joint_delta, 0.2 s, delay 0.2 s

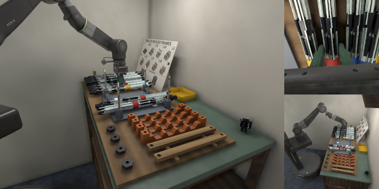R joints 20 64 58 0 58 -156, 648 -282 40, 1 0 -100, 70 71 1, 31. Torso joints 443. Base. Camera -151 -734 343, 87 34 -37, 37 -93 1

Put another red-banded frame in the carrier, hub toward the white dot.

R500494498499511500469 B500500500
